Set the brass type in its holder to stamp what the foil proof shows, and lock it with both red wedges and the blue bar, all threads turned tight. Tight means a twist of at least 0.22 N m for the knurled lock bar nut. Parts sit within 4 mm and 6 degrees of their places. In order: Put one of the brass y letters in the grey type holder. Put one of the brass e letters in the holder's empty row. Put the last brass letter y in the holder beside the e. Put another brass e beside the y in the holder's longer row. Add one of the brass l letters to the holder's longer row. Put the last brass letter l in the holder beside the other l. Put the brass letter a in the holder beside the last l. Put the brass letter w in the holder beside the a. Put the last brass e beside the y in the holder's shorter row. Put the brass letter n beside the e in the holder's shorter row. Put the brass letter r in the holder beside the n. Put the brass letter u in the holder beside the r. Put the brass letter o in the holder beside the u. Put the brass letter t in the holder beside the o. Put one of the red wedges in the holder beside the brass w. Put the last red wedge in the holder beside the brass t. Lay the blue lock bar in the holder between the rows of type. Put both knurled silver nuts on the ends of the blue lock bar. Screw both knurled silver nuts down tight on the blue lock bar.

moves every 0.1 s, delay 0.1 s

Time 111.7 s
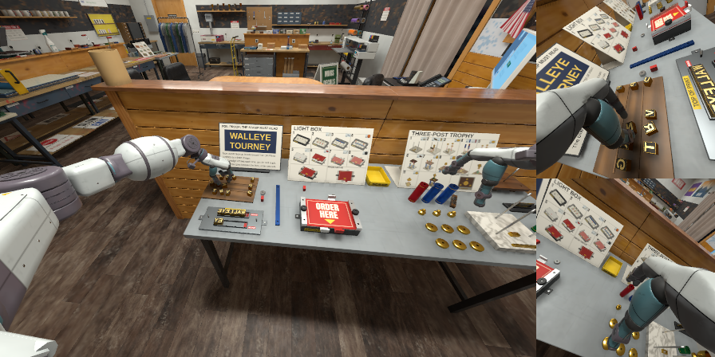C542 R658600355500600500512500599119t521486652i530630654m506630655e670575221 L444657423500600500407500463015t522466653i523417654m509446593e375573319 E507542

L501505500
L501506500
L500506500
L500506500
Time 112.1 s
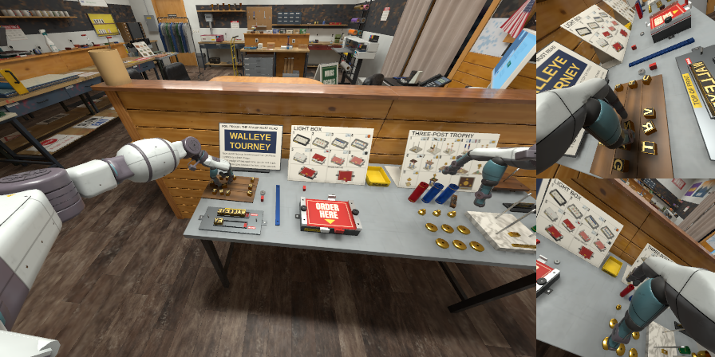C542 R658600355500600500512500599119t521486652i530630654m506630655e670575220 L444660423500600500407500464015t522466653i523417654m509446593e376575319 E507542

L499506501
L500506500
L500504500
hold
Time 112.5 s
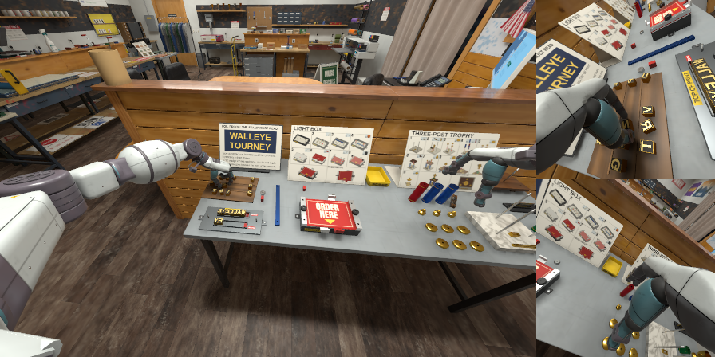C542 R658600355500600500512500599119t521486652i530630654m506630655e670575220 L444662423500600500407500463015t522466653i523417654m509446593e376576319 E507542

hold
Lt500499500i500499501
Lt499495500i500502501
Lt500495500i501504500
Lt500495500i501507500
Lt500501500i501507500
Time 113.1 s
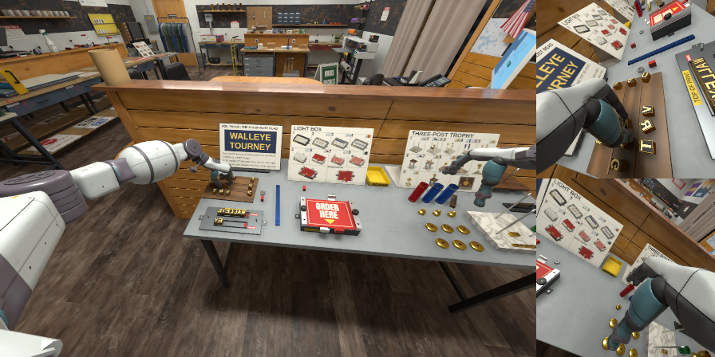C542 R658600355500600500512500599119t521486652i530630654m506630655e670575220 L444662423500600500407500463011t521463654i523418655m509446593e376576319 E507542

Lt500499500i500501500
Lt500493498i500505498m500500499
Lt501486497i501509497m500501496
Lt501484496i502513496
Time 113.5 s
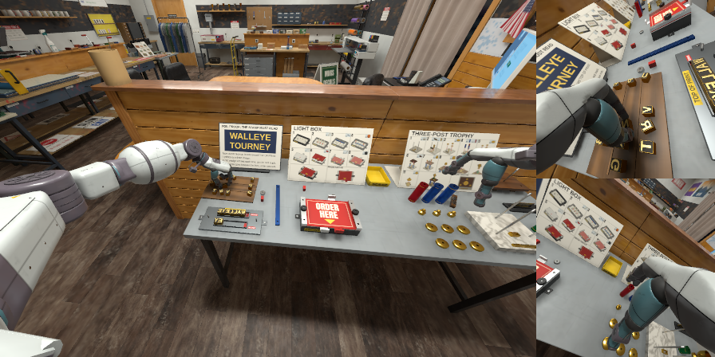C542 R658600355500600500512500599119t521486652i530630654m506630655e670575220 L444662423500600500407500463009t521463654i523421655m509446593e376576319 E507542

L500497500m500500496
L500492500i502514496m500500496
L500485499500499500500m500500496
L500479497500498500500m500500496
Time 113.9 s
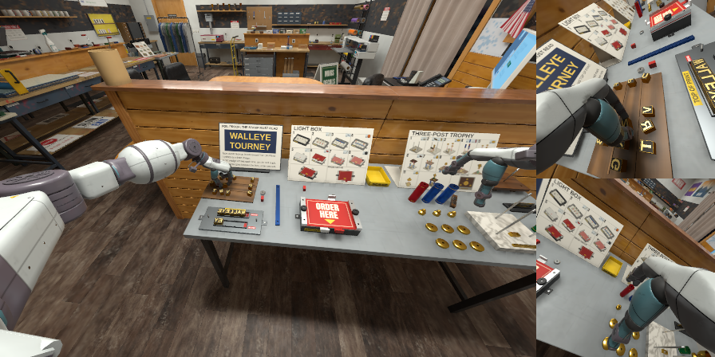C542 R658600355500600500512500599119t521486652i530630654m506630655e670575220 L444661423500600500407500463006t521461653i523421655m509446588e376576319 E507542

L502479487500492500500e480482489
L505483473500483500500m500500496e469473480
L507489461500477500500e464471474
L508491459500476499500t502486496m500500496e468475474
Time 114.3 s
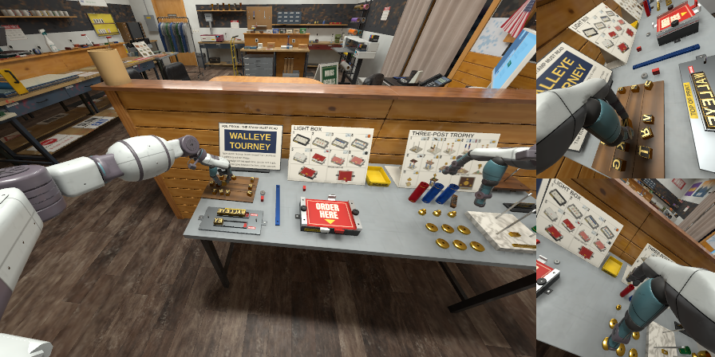C542 R658600355500600500512500599119t521486652i530630654m506630655e670575220 L445654418499600500412499452006t521461653i523422655m509446584e368569314 E507542

L507496461500478499500e474487475
L508497464500478499500m500499498e479501474
L509498463500478499500e482513473
L508500461499476500500m500498499e484522472
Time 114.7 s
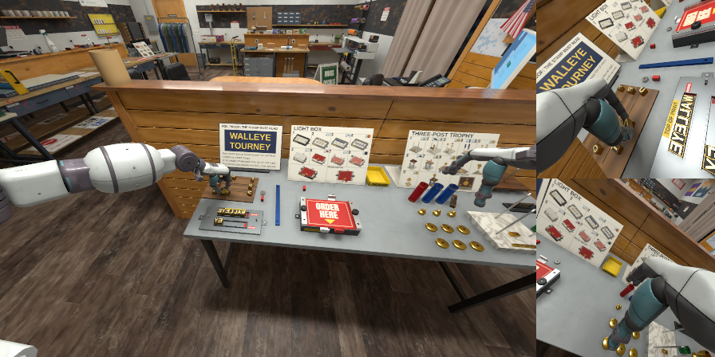C542 R658600355500600500512500599119t521486652i530630654m506630655e670575221 L448651402500600500432500427006t521460653i523421655m509446580e357563304 E507542

L507501459499475500500e487522475
L509500457500473500500
L510502452500470501500
L511506450500468501500
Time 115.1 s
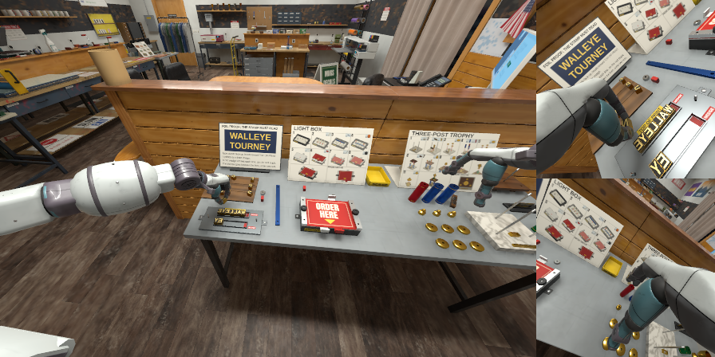C542 R658600355500600500512500599119t521486652i530630654m506630655e670575220 L451651385501600500461500408007t522460653i523421655m509444579e352570293 E507542

L509509456500472501500
L507511466500478501500
L504514480499488501500
L502514492499495501500
